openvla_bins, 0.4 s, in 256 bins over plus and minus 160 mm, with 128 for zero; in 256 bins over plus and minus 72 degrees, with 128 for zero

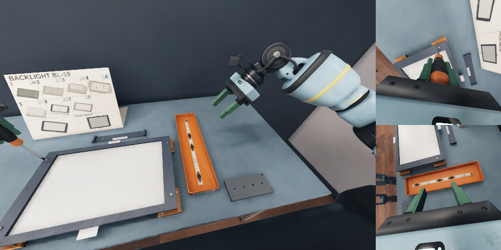R 113 -60 454, -64 62 46, -18 -70 69, 62. L -549 32 378, 0 70 71, 45 -64 63, 29. Base. Head -10 45. Camera 491, 0 -71 -70

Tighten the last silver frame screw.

128 128 128 128 128 128 143 129 126 130 128 65 65 1 128 128 128 128 128
